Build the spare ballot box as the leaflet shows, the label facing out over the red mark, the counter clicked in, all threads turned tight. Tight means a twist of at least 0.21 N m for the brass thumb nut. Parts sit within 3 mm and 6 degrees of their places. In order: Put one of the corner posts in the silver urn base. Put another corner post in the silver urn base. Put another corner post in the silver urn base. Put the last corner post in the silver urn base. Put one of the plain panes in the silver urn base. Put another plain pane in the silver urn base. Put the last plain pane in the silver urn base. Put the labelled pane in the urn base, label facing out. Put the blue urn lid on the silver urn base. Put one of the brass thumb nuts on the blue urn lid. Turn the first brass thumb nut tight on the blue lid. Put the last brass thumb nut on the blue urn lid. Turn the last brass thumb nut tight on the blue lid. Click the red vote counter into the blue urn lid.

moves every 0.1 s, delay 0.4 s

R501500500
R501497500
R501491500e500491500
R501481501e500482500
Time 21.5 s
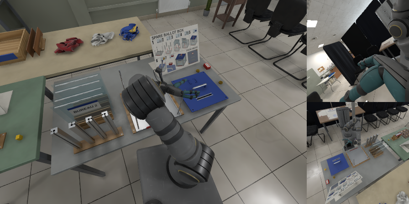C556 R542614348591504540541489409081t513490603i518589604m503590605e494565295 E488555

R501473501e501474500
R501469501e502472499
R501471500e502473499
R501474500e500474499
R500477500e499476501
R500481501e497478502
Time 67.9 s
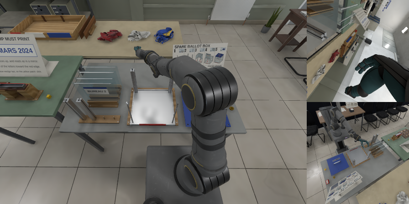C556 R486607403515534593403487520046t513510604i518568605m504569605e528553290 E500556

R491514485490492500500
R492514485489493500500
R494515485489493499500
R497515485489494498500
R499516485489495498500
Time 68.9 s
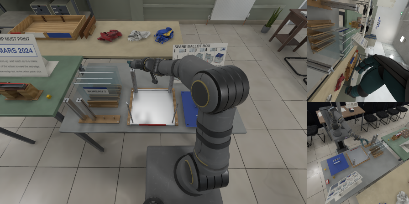C556 R476619389493559580401489500046t513510604i518568605m504569605e533553291 E500556

R507513489490500495500
R506510491492500496500
R506508493494501497500
R505505495495500498500
R504503497
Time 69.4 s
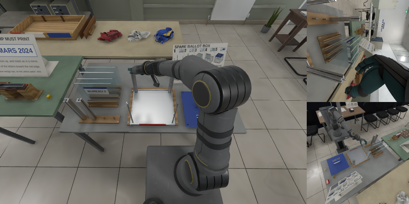C556 R478627383495572569400495498046t513510604i518568605m504569605e533552291 E500556

R502501499499500499500
hold
hold
hold
hold
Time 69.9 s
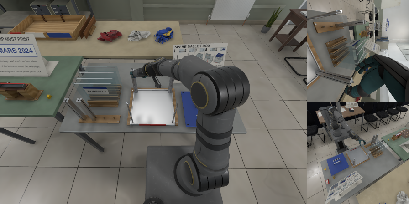C556 R480630379499579562400499499046t513510604i518568605m504569605e532552290 E500556

hold
R500500500
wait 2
B499502500
R501500501 B496508500
B491517500
B485527500
B480536500
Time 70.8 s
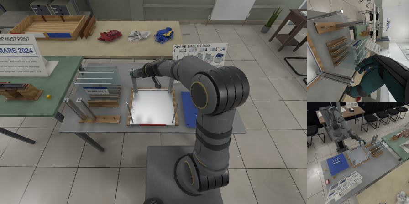C556 R480630379499578562400500499046t513510604i518568605m504569605e532552290 E500556

B476544500
B472551500
B469557499
B467562499
B466565500
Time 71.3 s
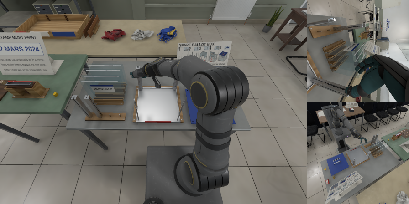C556 R480631379499579562400500499046t513510604i518568605m504569605e534552292 E500556

B464566500
B464565500
B465564499
B468561500
B470556500
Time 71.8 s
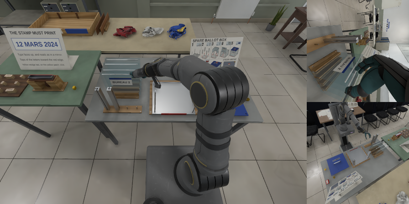C556 R480631379499578562400500499046t513510604i518568605m504569605e535552292 E500556

B473550500
B476543499
B481535499
B486526500
R502500501 B491517500
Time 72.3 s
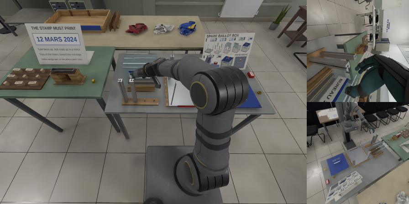C556 R480631379500578562400500499046t513510604i518568605m504569605e535552292 E500556

hold
hold
hold
hold
hold
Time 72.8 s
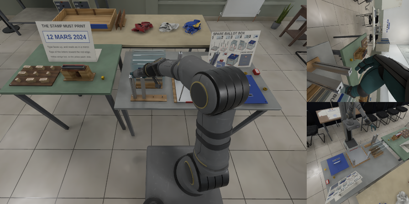C556 R480630379500578562400500499046t513510604i518568605m504569605e533552291 E500556

hold
hold
R501510500
R501522500
R502539500
R503548501
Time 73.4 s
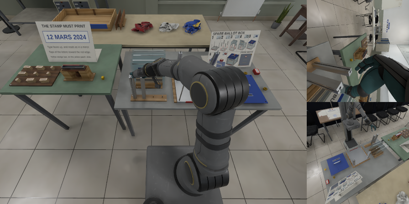C556 R480631379499578562400500499046t513510604i518568605m504569605e532552290 E500556

R502556500
R502558500
R502557503
R502553508500500500500
R501544515
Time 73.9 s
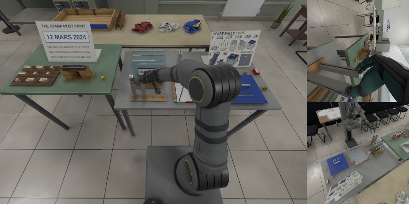C556 R480644379499579562400500499046t513510604i518568605m504569605e533556296 E500556

R502535520
R501526523
R501521524
R501517523
R501514519
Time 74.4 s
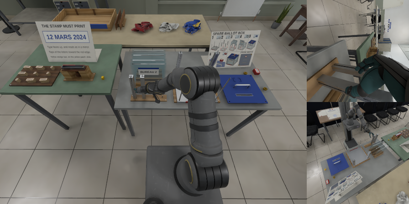C556 R480667383500579562400500499046t513510604i518568605m504569605e531568310 E500556

R501508512
R501503506
hold
hold
hold
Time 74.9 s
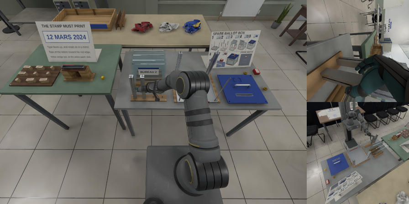C556 R480676392500579562400500499046t513510604i518568605m504569605e530579318 E500556

Rt500506500i500495500m500495500
hold
Ri500495500m500495500
Rt500504500i500495500m500495500
Rt500504500i500494500m500495500
Rt500504500i500494500m500495500
Rt500504500i500494500m500495500
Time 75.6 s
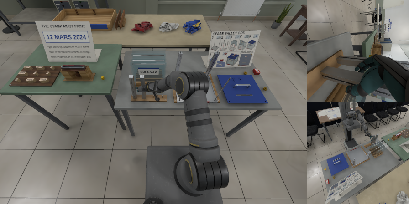C556 R481677393500579562400500499039t513514605i518565606m504565605e530581319 E500556

Rt500504500i500494500m500495500
Rt500504500i500499500m500495500
Rt499500500m500495500
Rt500510498i500492498m500498499
Rt502520494i499485495m500495497
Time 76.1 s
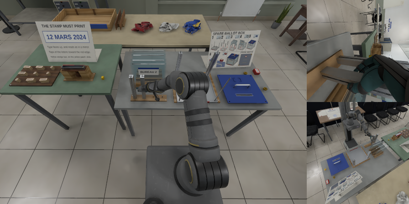C556 R481677393500579562400500499026t513519605i518557606m504558605e530581319 E500556

Rt503529489i499481493m500492496
hold
Ri500481493m500491497
hold
hold
Rt504526490i499486495
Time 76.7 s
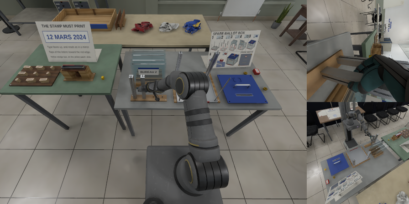C556 R481677393500579562400500499020t513522604i517554605m504555605e530581319 E500556

hold
hold
Rt503526490
Rt502525490m500490496
hold
hold
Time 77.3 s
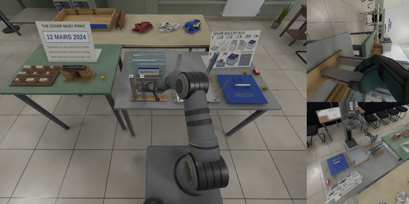C556 R481677393499579562400500499020t514522604i518555606m503555605e530581319 E500556

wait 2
R500491500
R500483500
R500473500
R501470499
R501465499
R501463500
R501466500
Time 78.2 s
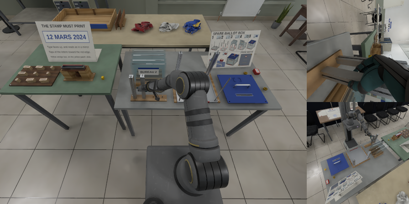C556 R481675393500579562400500499020t514523604i518556606m503555605e531579318 E500556

R501473500
R501484500
R500492500
hold
hold
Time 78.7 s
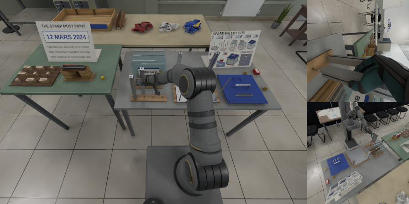C556 R481661393499579562400500499020t514523604i518556606m503555605e531571312 E500556

hold
R501486499
R501472499
R501454500
R501445500
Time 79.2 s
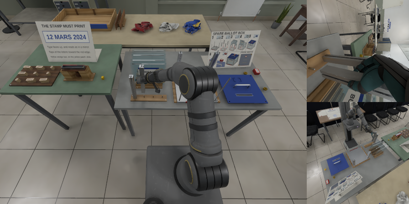C556 R480657393500579562400500499020t514523604i518556606m503555605e531569311 E500556

R501437500
R501434499
R504432499
R508434499
R520438499
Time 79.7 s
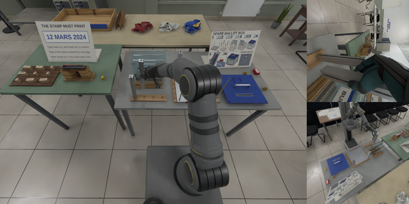C556 R481644393499579562400500499020t514523604i518556606m503555605e529563305 E500556

R533447497
R549461496500499500500
R559475495
R565489495501499499500
R567497494501499499500
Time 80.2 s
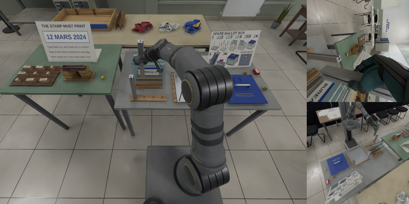C556 R483616393499579562400500499020t514523604i518556606m503555605e528555294 E500556

R568502494
R568502494500499500500
R567502494500499500500
R566502494500498500500
R564502494
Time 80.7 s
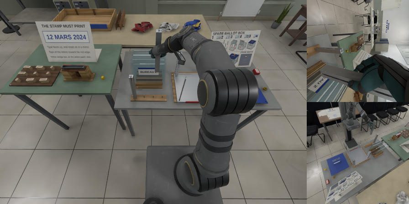C556 R507605391499578563400501498020t514523604i518556606m503555605e535551288 E500556

R558503495501499499500
R544507496
R527511497
R513509499
hold
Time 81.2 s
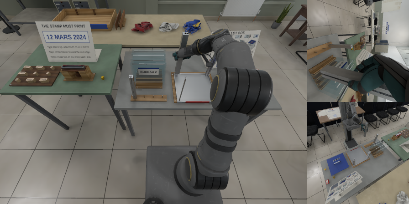C556 R536607388498578563400501495020t514523604i518556606m503555605e542551289 E500556

hold
hold
hold
hold
R500502499500499500500
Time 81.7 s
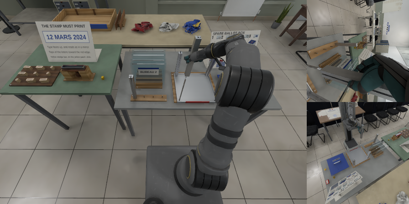C556 R548610387498577563400502495020t514523604i518556606m503555605e545553292 E500556

R500505499500498500500
R499508498
R499508499500498500500
R500507499
R500506499
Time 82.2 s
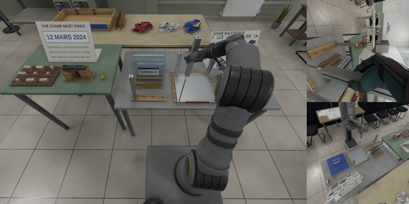C556 R548610387498577563400502495020t514523604i518556606m503555605e545553292 E500556

hold
R500502500
R500501500
R501503500
R501504500
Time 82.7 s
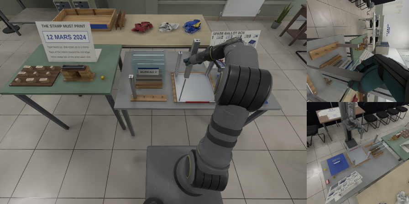C556 R548614387497577563400502492020t514523604i518556606m503555605e545554293 E500556

R501505500
hold
R500501499
hold
hold
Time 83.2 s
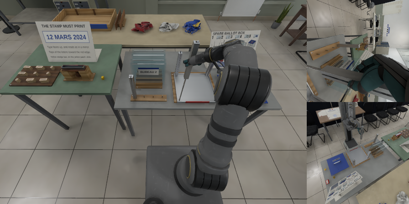C556 R548616387497577563400502492020t514523604i518556606m503555605e546554293 E500556

hold
R500510500
R500522500
R500537500
R501544500
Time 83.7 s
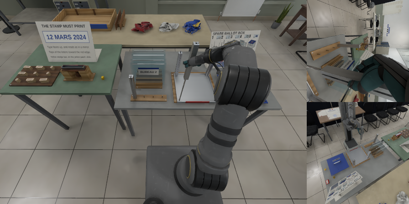C556 R548617387497577563400502492020t514523604i518556606m503555605e546554294 E500556

R501547500
R501548499
R500549499
R500549499
R500548499
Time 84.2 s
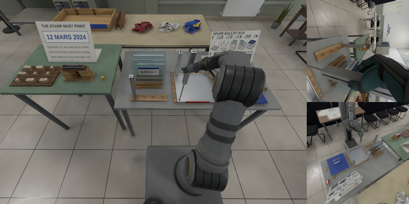C556 R548630387497577563400502492020t514523604i518556606m503555605e546556297 E500556

R501548499
R500546499
R500545500499500500500e511523517
R501540500
R502536500
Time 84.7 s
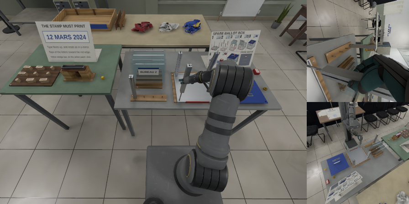C556 R548652387497577563400502493020t514523604i518556606m503555605e549564306 E500556

R501527500
R501520500
R500513499
R500511499
R499508498
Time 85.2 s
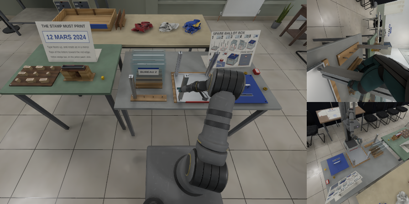C556 R548671387497578563400502492020t514523604i518556606m503555605e553574313 E500556

R499506498
R499503498
hold
hold
R499501499t501513496i500492498m500495498
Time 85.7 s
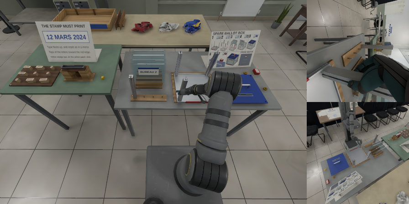C556 R548677387497578563400502493020t514523604i518556606m503555605e554578316 E500556

Rt501500500i501500500m500499500
Rt500499500i500501500m500501500
R500501499t500499500i500502500m500502500
Rt500499500i500502500m500503500
Rt500499500i500503500m500503500
Rt500493500i500508500m500508500
Rt499493500
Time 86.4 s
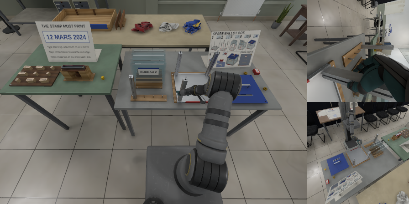C556 R548678387497578563400502493024t514520604i519557606m503556606e554579316 E500556

Rm501505500
Rt499498500
Ri499500500
hold
hold
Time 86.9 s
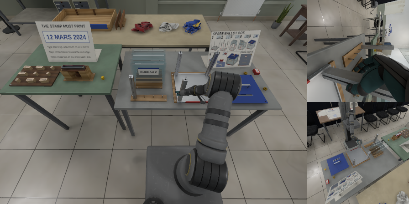C556 R548678387497578563400502492038t513514604i519565606m503564605e554579316 E500556

hold
R501491491t500497500i500503500m500503500
R501482481
R502469470500501500500
R502461467
R502450473
R502443482
R500437491500500501500
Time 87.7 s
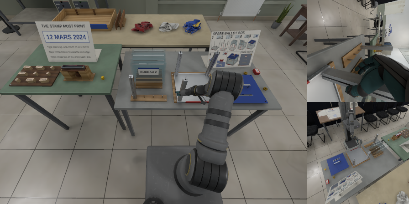C556 R548675384497578563400502493044t513511604i518568606m504567606e554576314 E500556

R497435496
R487436500
R474442502
R458457504500501500500
R445473505500502500500
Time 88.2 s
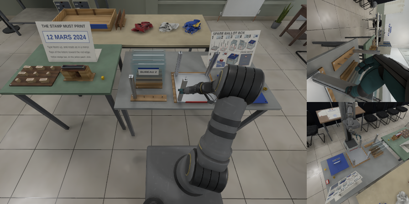C556 R549654374498578563400502494045t513510604i518568606m504568606e550559300 E500556

R437488506
R433495506499502501500
R433499506
R434500505500502501500
R434500506
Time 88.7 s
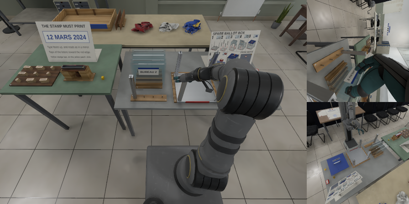C556 R536631374498578563400502495045t513510604i518568606m504568606e543550286 E500556

R434500506500502501500
R433500506
R433500506500502501500
R433502506
R436507505500502500500
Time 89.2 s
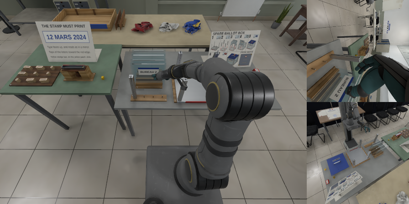C556 R506630377499578563400501498045t513510604i518568606m504568606e537549285 E500556

R442521505
R452536504500501501500
R468551502
R484560501
R495564501
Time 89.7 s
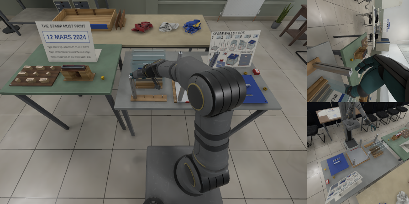C556 R477632379500578562400500500045t513510604i518568606m504568606e529553290 E500556

R500563504
R501554512
R502544519
R503533525
R502526526
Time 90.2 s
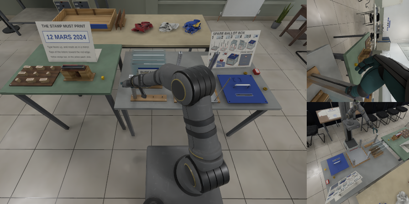C556 R463653379500579561400500501045t513510604i518568606m504568606e523563303 E500556

R502520525
R501516521
R502509514
R501504507
R501500502500501500500
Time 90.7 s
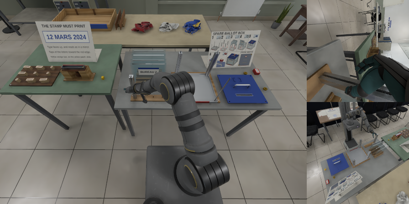C556 R463672387501579562400500501045t513510604i518568606m504568606e517578313 E500556

hold
hold
Rt500504500i500497500m500497500
Rt500506500i500495500m500495500
Rm500495500
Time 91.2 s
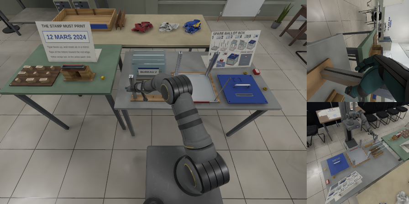C556 R463677393501579562400500501045t513510604i518568606m504568606e518584317 E500556

Rt500505500i500494500m500495500
Rt500504500i500493500m500495500
Rt500504500i500493500m500495500
Rt500504500i500493500m500494500
Rt500504500i500493500m500494500
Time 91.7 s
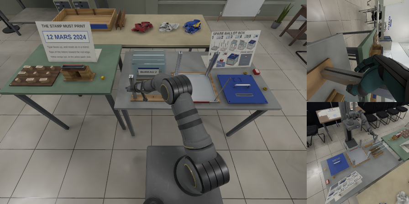C556 R463677393501579562400500502036t513515604i518564606m504563605e518584317 E500556

Rt500504500i500497499m500494500
Rt500501500i500496499m500499500
Rt501512497i500491497m500497498
Rt502522493i499485495m500494497
Rt503528490i499481493m500492496
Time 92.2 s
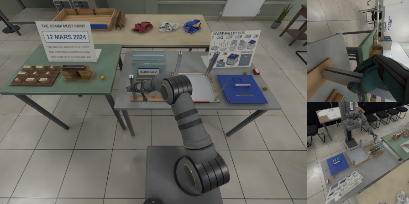C556 R463677393501579562400500502023t513519605i518555606m504556606e518584317 E500556

hold
Ri499480492m500490496
Rt502527490m500491497
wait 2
Rt504527490i500485495
hold
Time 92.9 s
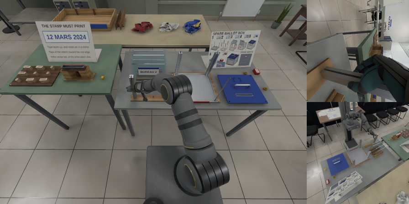C556 R463677393501579562400500502020t513521604i518554606m503554605e518584317 E500556

hold
Rt504526490i500484494
hold
hold
hold
hold
